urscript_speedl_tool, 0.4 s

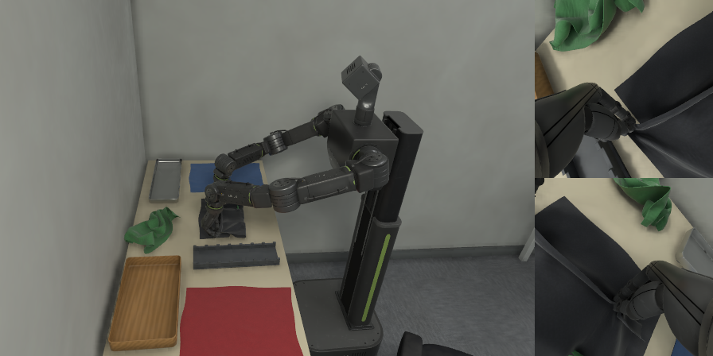R -131 1034 1431, 38 92 6, -91 39 -13, 0, tips 12 36 104, 17 43 106, 2 39 106, -11 38 102, -23 40 92. L -123 1031 1251, 49 87 10, 85 -50 17, 0, tips 13 -37 104, 19 -42 106, 3 -36 104, -10 -38 102, -23 -40 92. Base. Camera 1069, 4 52 85, 100 -7 0

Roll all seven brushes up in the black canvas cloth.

speedl(in_tool([0.001, 0.012, 0.007, 0.12, -0.01, 0.00]), a=5) # right
rq_move(255) # right
set_thumb([0.000, 0.000, 0.000]) # right
set_index([0.000, 0.000, 0.000]) # right
set_middle([0.000, 0.000, 0.000]) # right
set_ring([0.000, 0.000, 0.000]) # right
set_little([0.000, 0.000, 0.000]) # right
speedl(in_tool([0.001, -0.012, 0.009, -0.01, -0.03, 0.04]), a=5) # left
rq_move(255) # left
set_thumb([0.000, 0.000, 0.000]) # left
set_index([0.000, 0.000, 0.000]) # left
set_middle([0.000, 0.000, 0.000]) # left
set_ring([0.000, 0.000, 0.000]) # left
set_little([0.000, 0.000, 0.000]) # left
set_base([0.000, 0.000, 0.000])
